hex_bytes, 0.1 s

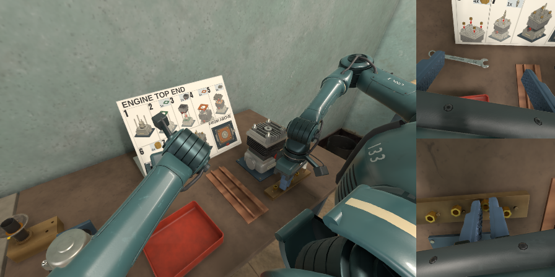R 241 492 422, 0 100 0, -75 0 -67, 12. L -94 342 371, -27 71 65, 92 -1 39, 110. Base. Camera 525, -1 58 81, 100 2 0

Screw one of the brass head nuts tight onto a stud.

800800800800800800EDE800800800800800800000800800800
